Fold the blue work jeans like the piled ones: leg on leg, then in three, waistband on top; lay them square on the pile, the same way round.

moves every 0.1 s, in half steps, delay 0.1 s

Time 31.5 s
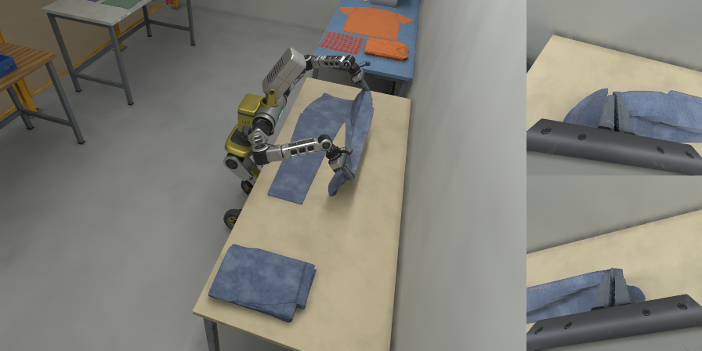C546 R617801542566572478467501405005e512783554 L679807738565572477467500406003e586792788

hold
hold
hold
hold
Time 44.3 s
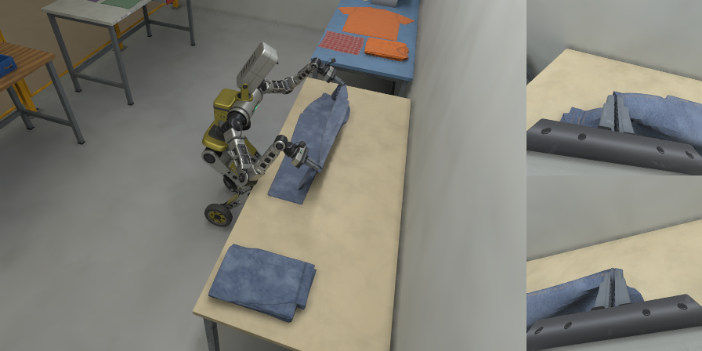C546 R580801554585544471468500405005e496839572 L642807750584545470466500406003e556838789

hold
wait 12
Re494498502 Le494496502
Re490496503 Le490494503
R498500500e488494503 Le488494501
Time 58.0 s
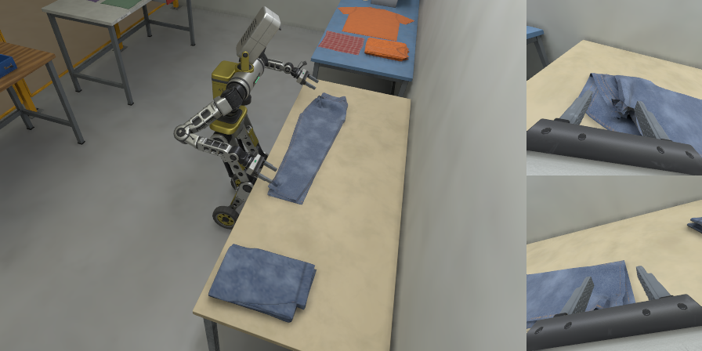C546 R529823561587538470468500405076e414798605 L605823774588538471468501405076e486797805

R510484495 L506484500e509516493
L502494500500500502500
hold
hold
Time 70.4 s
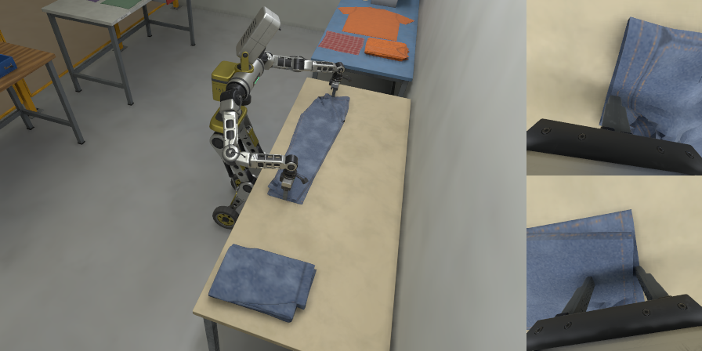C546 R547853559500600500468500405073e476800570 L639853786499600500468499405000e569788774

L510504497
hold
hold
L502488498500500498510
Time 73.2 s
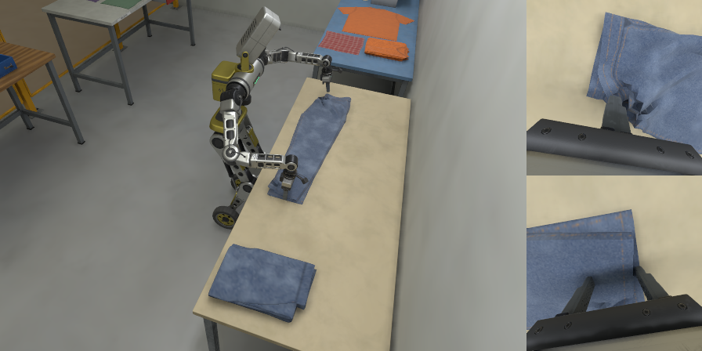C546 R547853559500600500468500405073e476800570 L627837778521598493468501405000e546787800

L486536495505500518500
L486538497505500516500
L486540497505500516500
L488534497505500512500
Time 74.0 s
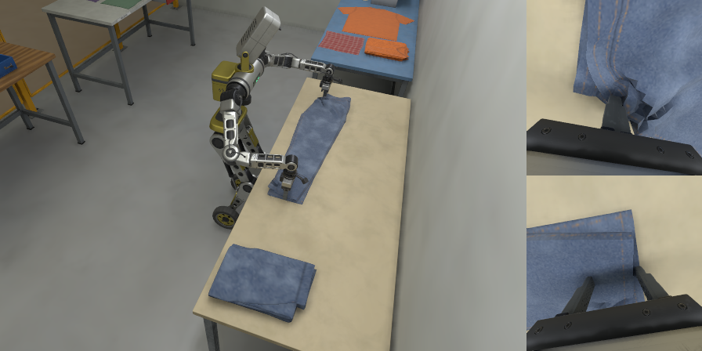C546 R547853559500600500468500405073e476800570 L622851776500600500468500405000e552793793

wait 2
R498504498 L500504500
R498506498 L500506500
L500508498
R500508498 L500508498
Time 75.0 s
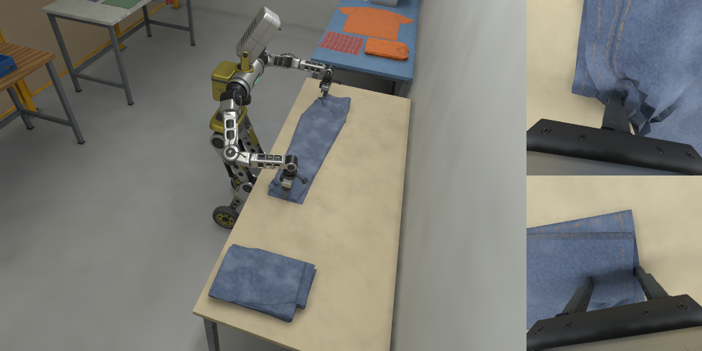C546 R547853559500600501468501405073e476800570 L622853776501600500468501405000e551794793

hold
L500506500
L502508506
L505508512
L507506515
L507508517
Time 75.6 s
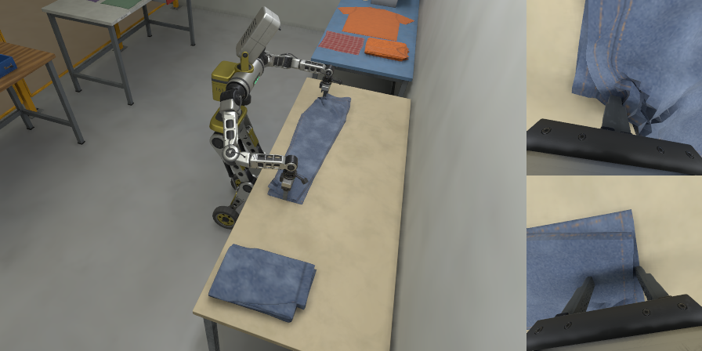C546 R547853559501600501468501405073e476800570 L622853777501600500468500405000e552794793

L505508518
L505506518
L508508519
L508508519
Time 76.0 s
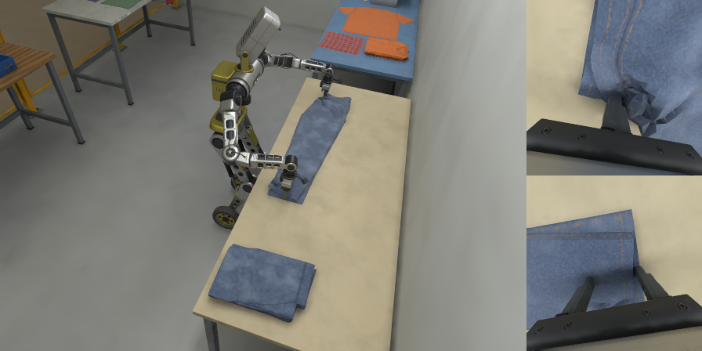C546 R547853559501600501468501405073e476800570 L623853780500600500467500405000e552793792

L508506519
L508508519
hold
hold
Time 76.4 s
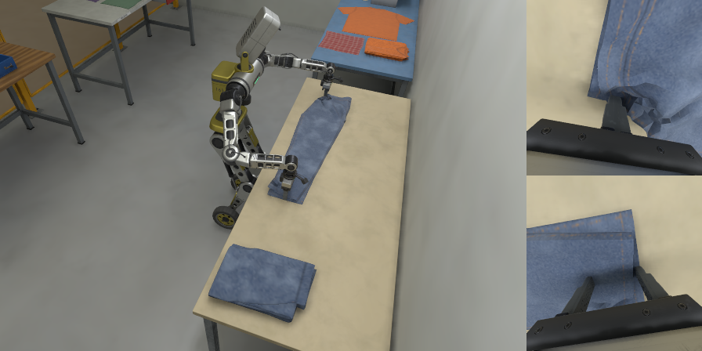C546 R547853559501600501468501405073e476800570 L625853784500600500468500405000e553793792

hold
L501508508
L501508514
L500508518
L500508518
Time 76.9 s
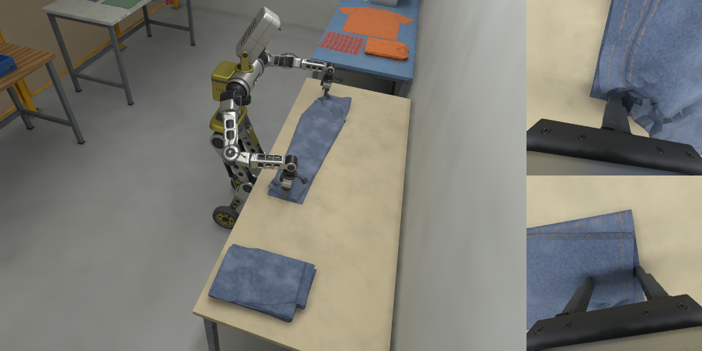C546 R547853559501600501468501405073e476800570 L625853785501600500467500405000e553793792

L500508518
L500506518
L498506518
L495506516
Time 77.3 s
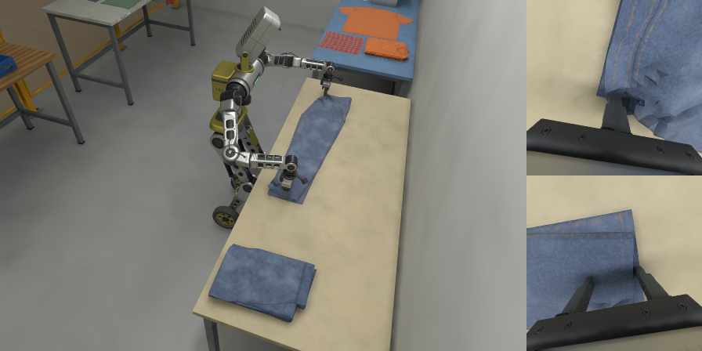C546 R547853559500600501468501405073e476800570 L625853787501600500467500405000e553792793

L493506517
L493506515
L493506515
L493506515
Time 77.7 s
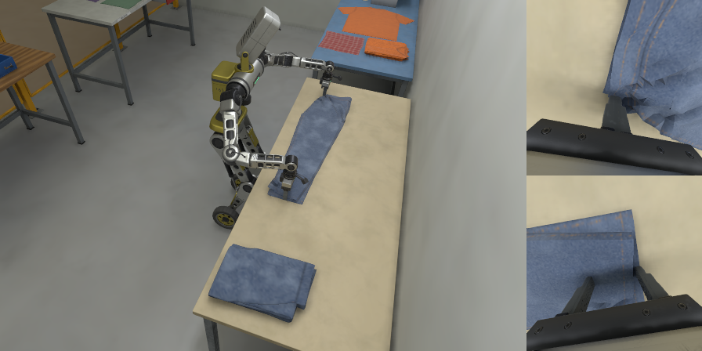C546 R547853559500600501468501405073e476800570 L624853790501600500468500405000e552792794

L493506515
L493506513
L493506511
hold
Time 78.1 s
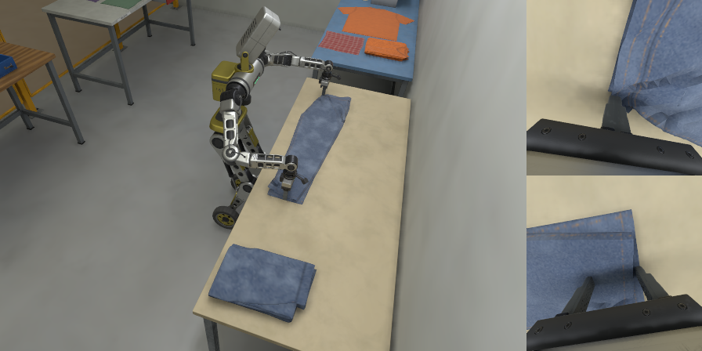C546 R547853559500600501468501405073e476800570 L623853792501600500467500405000e551791795

L499508506
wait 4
R498508498
R500508500498500502490
R500508504498500502490
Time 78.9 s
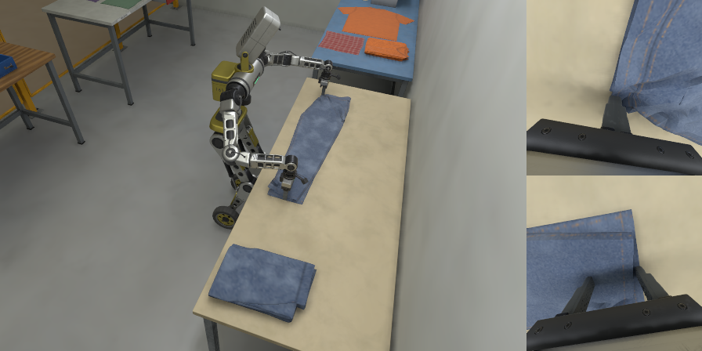C546 R547853559501600501468501405073e476800570 L622853793501600500468500405000e550791795

R500508506498500502490
R500508506496500500492
R501508508498500500490
R501508508498500502490
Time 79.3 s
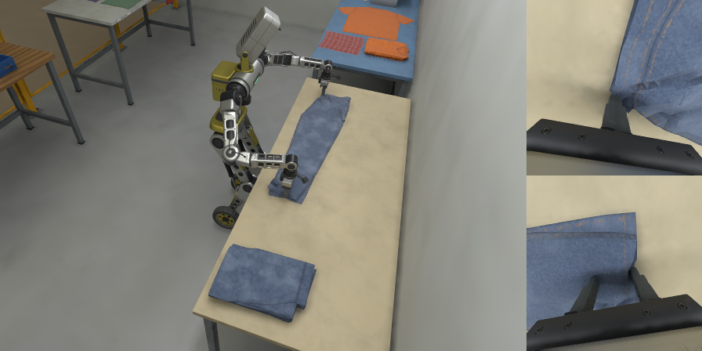C546 R548853560501600500468501405054e476800570 L622853793501600500468500405000e550791795

R501510508498500502490
R501510508498500502494
R501508508498500502490
R501508508
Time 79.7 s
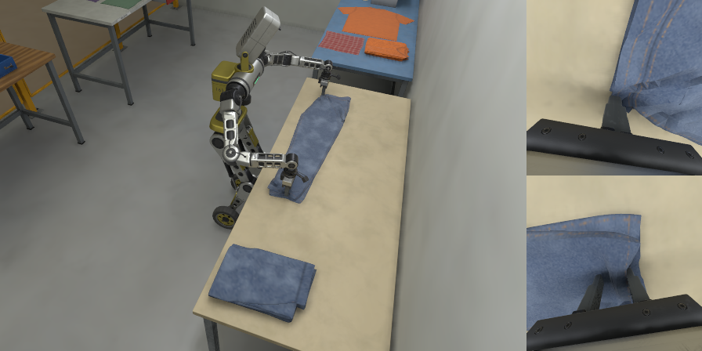C546 R548853562501600501468501405034e476800571 L622853793501600500468500405000e550791795

R500510506498500502490
R503508510
R501508508500500502490
R503510508500500502490
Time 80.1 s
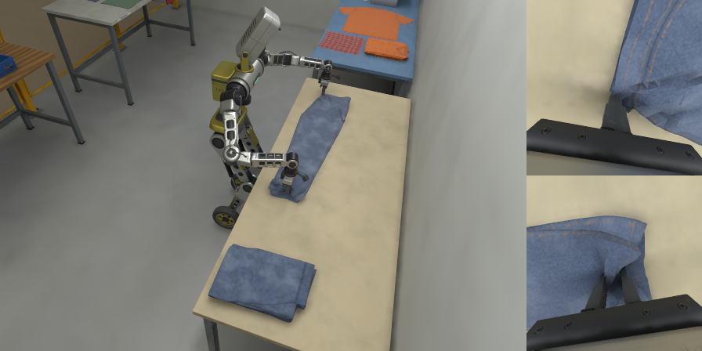C546 R549853563501600500468500405017e477801571 L622853793501600500468500405000e550791795

R500510506498500502492
R501508510
R500508506498500502495
R501508508500500500495
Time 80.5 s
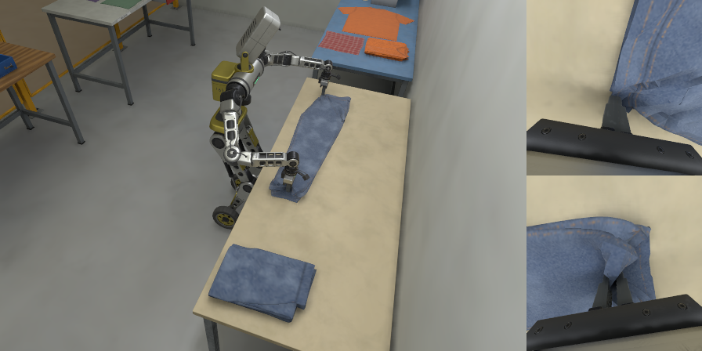C546 R549853565500600500468500405008e478801571 L622853793501600500468500405000e550791795

R501510508
hold
R500508504
L498508502
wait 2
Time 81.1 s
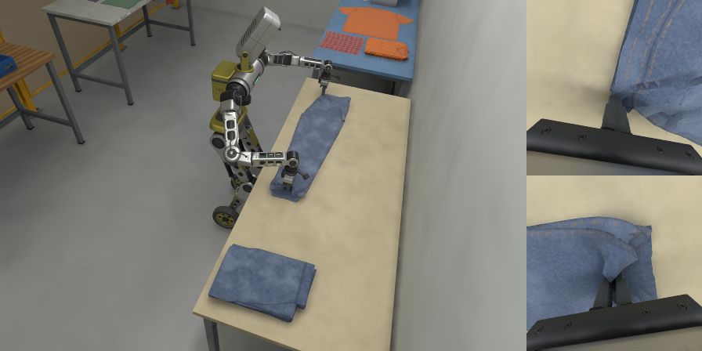C546 R550853565501600500468500405008e477801571 L622853793501600500468500405000e550791795

R498508498500500502512
R497508492500498504526
R495508486
R495508486500500502514
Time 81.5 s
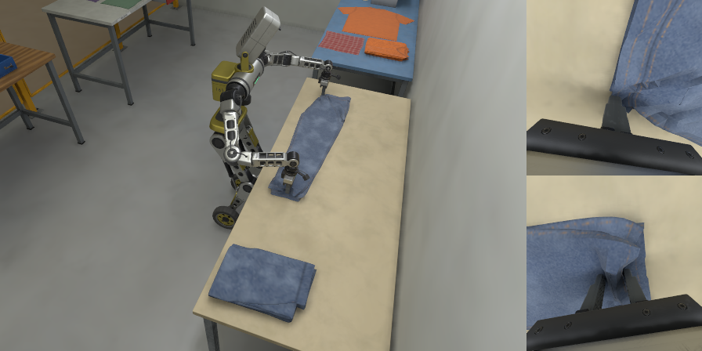C546 R549853564500600500468500405034e478801571 L622853793501600500468500405000e550791795

R493508483
R495508484500500500514
R493508483502500500500
R495508486504500500500
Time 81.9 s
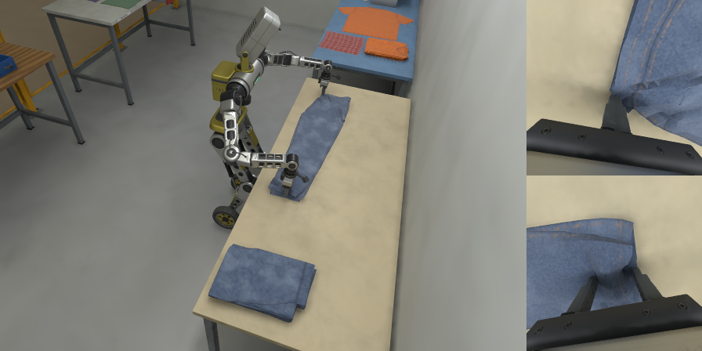C546 R548853561500600502468501405063e477800571 L622853793501600500468500405000e550791795

R495508490
R498508494502500500500
hold
hold
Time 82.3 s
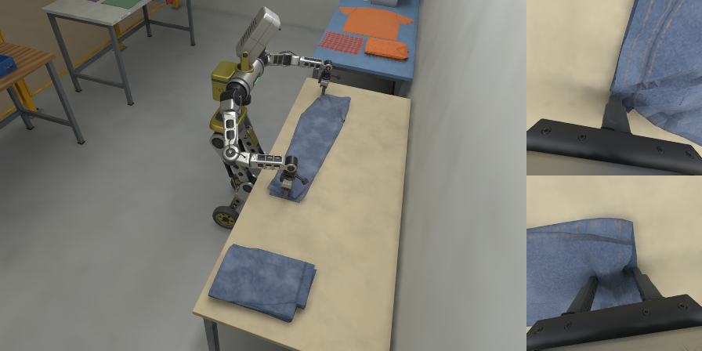C546 R548853559501600505468505405062e476800570 L622853793501600500468500405000e550791795

R498508500
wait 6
R498510500
hold
hold
R498510502500500502491
R498508504
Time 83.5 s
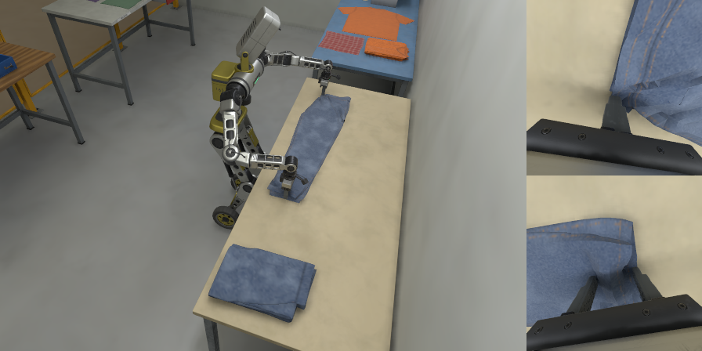C546 R548853559501600504468504405062e476800570 L622853793501600500468500405000e550791795

R500508506500500502495
R501510508
R501510508502500500493
R501508508
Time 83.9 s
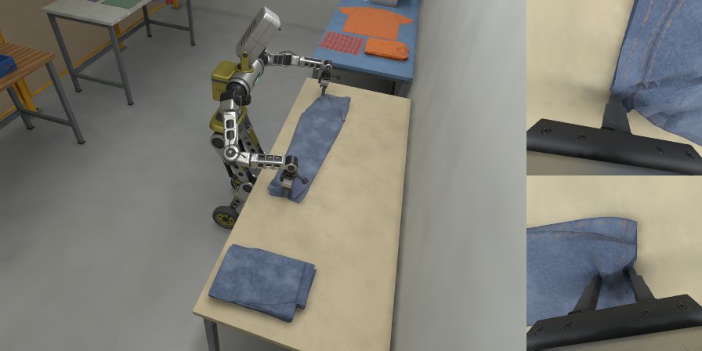C546 R548853560501600504468504405049e476800570 L622853793501600500468500405000e550791795

R501508508500500502494
R503510510500500502500
R501510508502500502494
R501508508
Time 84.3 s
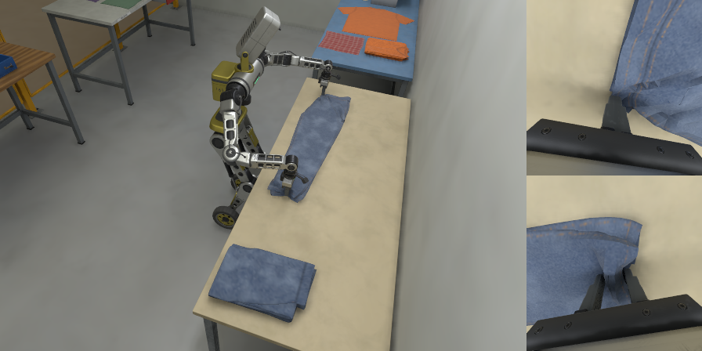C546 R548853562502600505468506405037e477800571 L622853793501600500468500405000e550791795

R501510508502500500494
R503510510504500500500
R501508508504500500493
R503508508504500500500
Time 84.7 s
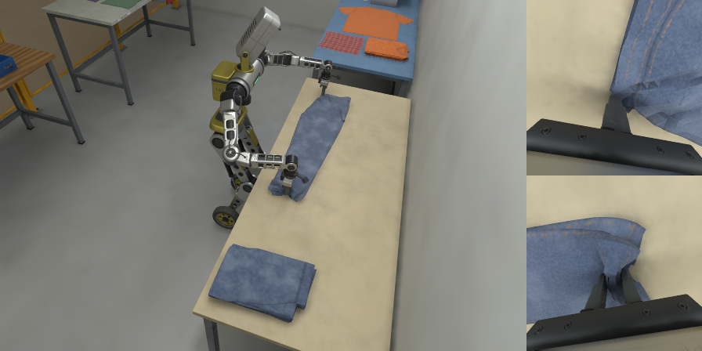C546 R549853563502600507468507406025e477800571 L622853793501600500468500405000e550791795

R501510508504500500493
R503508510506500500500
R501508508506498500492
hold
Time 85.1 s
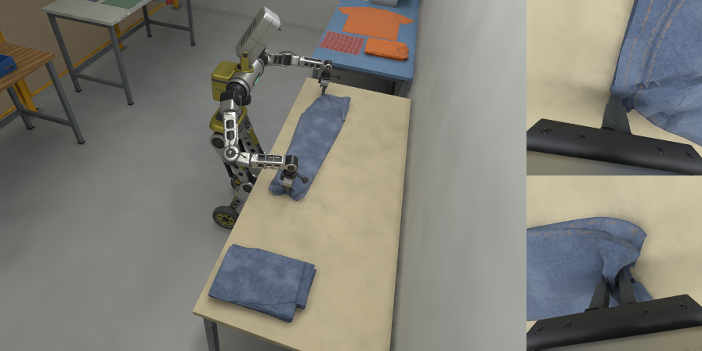C546 R549853564503599510468511406017e476801571 L622853793501600500468500405000e550791795

R500510504500500502493
R500510504500500502493
R500510504500500500493
hold
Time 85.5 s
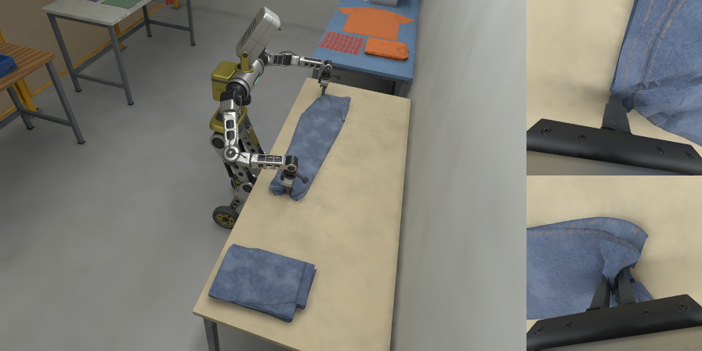C546 R550853565504599512468512406015e477801571 L622853793501600500468500405000e550791795

R500508504502500502500
hold
hold
hold
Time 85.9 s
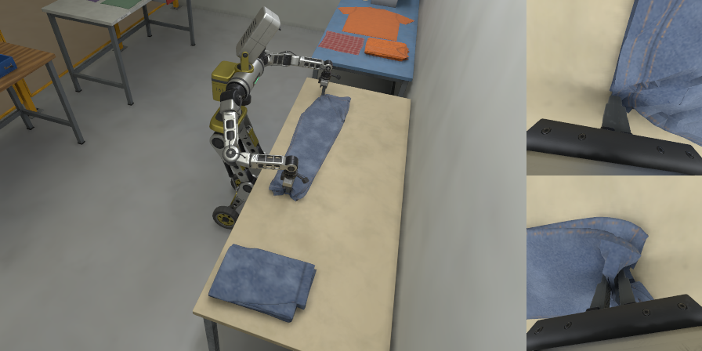C546 R550853565504599512468513406014e477801571 L622853793501600500468500405000e550791795

R501498510 L498498502
R503484518498500500500 L500488502500500502510
R508464525 L502474500500500502508
R510450529498502500500 L502464498500500502507
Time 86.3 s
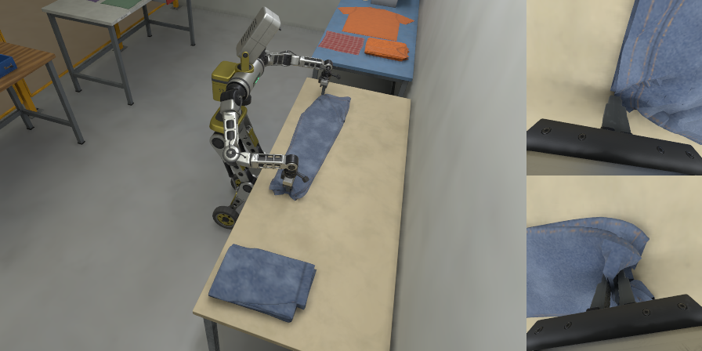C546 R550852566503599512468512406014e477801571 L622852793500600500468500405003e550791796

R511446533498502502495 L504464496
R511448535498500502495 L506468496500498500510
R513448537496500500495 L509472493500498496500
R513448537494500500500e524480494 L513476491500500494509
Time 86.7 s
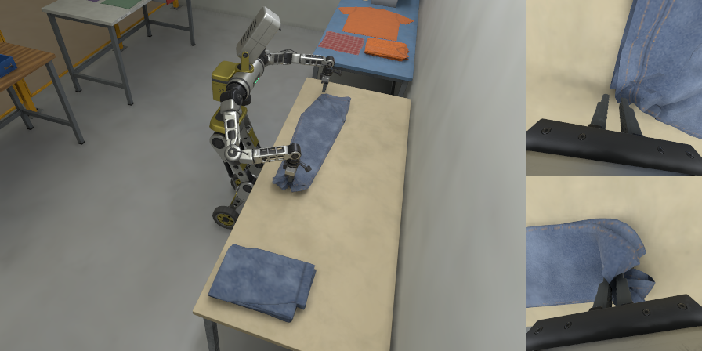C546 R552841573503599510468510406009e480799570 L623845792499600500468500405020e551788796

R513450539494500502500e527466488 L517480487498500494500
R513450539494500502500e529462488 L521482484498500494509
R513452541494500502500e531466491 L525482482497500492500
R515454541496500502500e534466493 L524484480497500492510
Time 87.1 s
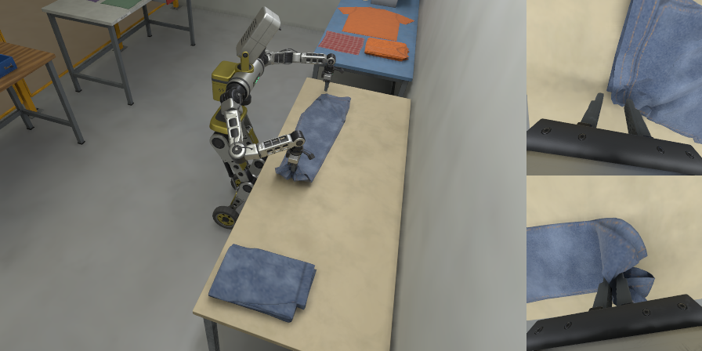C546 R555830582502600505468505406009e485793568 L627840790504600499468500405038e552787795

R516456543496500502500e538466497 L524486480497500492500
R516458545494500502500e538466499 L523486482497500492507
R516462547494500500500e538464501 L521486484497500492500
R516464549496500500500e538464503 L519488484498500494506
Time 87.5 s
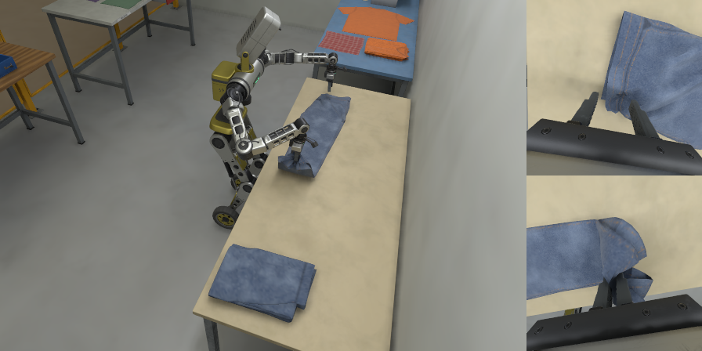C546 R558820591500600501467501405009e493786567 L632837786510599497468500405055e555787793

R516466549496500502500e543462506 L517490485498500494500
R516466551496500502500e543462508 L515490485498500494507
R518468553496500500500e545458512 L515490487498500494500
R518470553496500500500e543458514 L515490487498500494506
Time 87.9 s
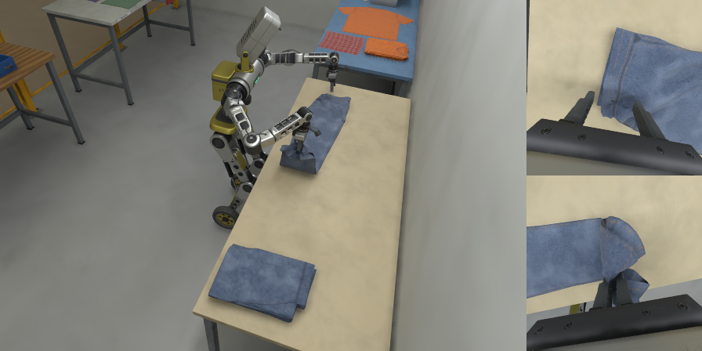C546 R562812602499600498467497405009e502778569 L635834782514599495468500405068e556787792

R519470555496500500500e548454520 L515490487497500492500
R519472557496500500500e546452522 L513492487497500492507
R519474557496500500500e546448524 L511494489500500494500
R519476555496500500500e543448529 L511494489500500494503e502498498
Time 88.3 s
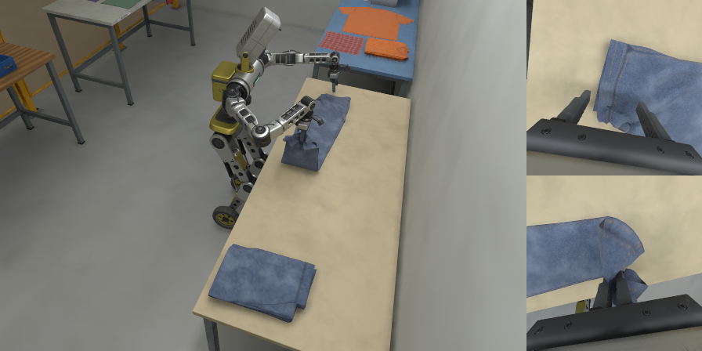C546 R566806613499600494467494406009e512768572 L638832779519598493468500405081e557788791

R516482547496500500500e534456527 L509496489498502494500e502502498
R511488535e524462522 L505496494
R505494518
hold
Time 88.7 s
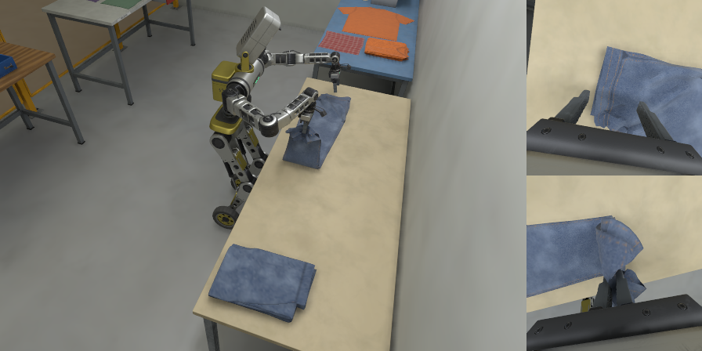C546 R569803623498600492467491406009e519758578 L640831777522597492468500405084e557788791

hold
L500500500
hold
hold
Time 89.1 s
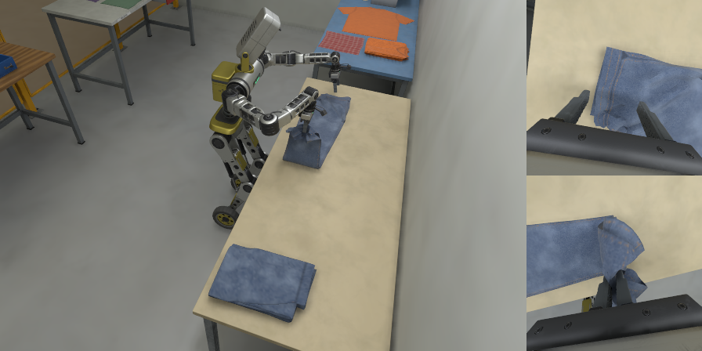C546 R569802624498600492467492406009e519757578 L640831777523597492468500405084e557788791

hold
R500498500498500500500
hold
hold
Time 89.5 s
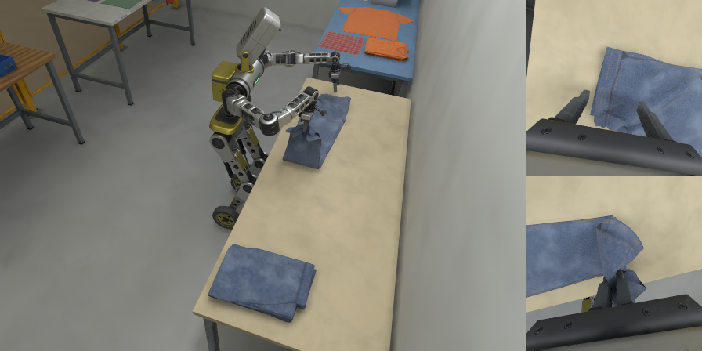C546 R569802624499600492467491406009e519757578 L640831777523597492468500405084e557788791

R500500500
hold
hold
hold
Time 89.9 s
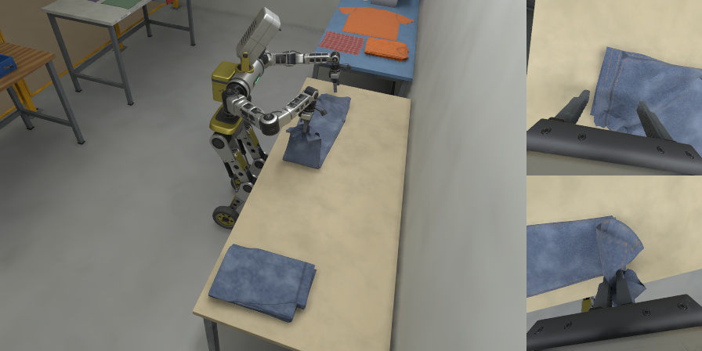C546 R569802624499600491467491406009e520757578 L640831777523597492468500405084e557788791

hold
hold
hold
hold
hold
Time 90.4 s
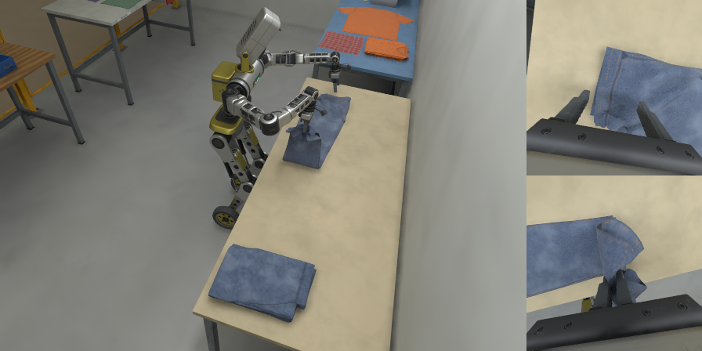C546 R569802624499600491467491406009e520757578 L640831777523597492468500405084e557788791

hold
hold
hold
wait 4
R505502514
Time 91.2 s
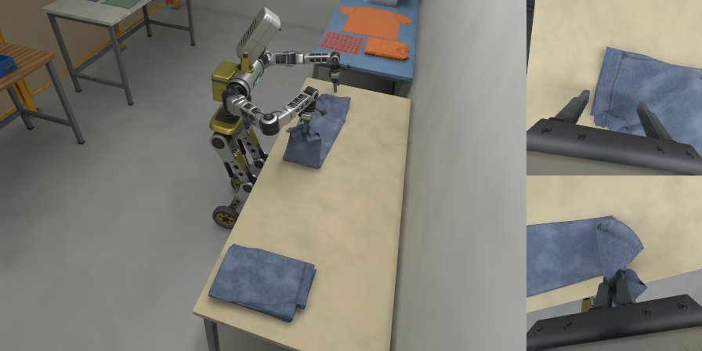C546 R569802624499600491467491406009e520757578 L640831777523597492468500405084e557788791

R510504529498500500500
R516508547496500500500
R521512558496498500500
R521518562494498500500
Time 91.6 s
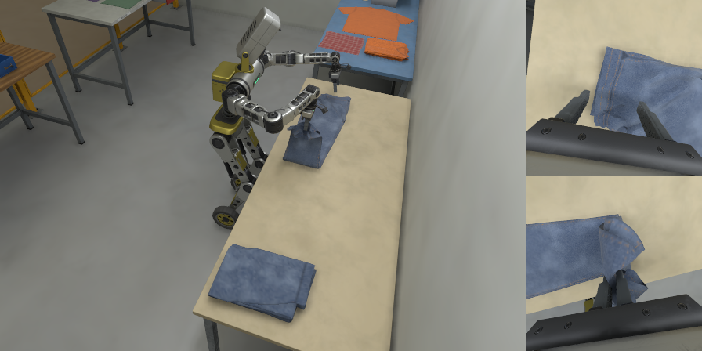C546 R572803631498599489468489406009e524757582 L640831777523597492468500405084e557788791

R521520560494500500500
R521522558496500500500
R519522559496500500500
R519524557496500498500
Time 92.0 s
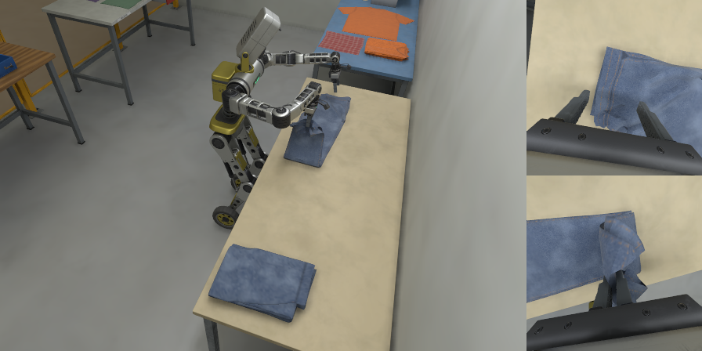C546 R576807643498599486468486406009e534758593 L640831777523597492468500405084e557788791

R519526555496500498500
R518530553496500500500
R518532553496500500500
R518536553496498500500
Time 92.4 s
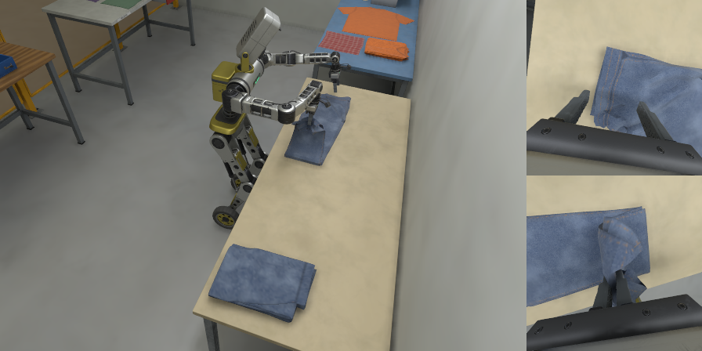C546 R580813655497599483468483407009e540761605 L640831777523597492468500405084e557788791

R516540551494498500500
R516544549
R516546547496500498500
R514546545496500498500
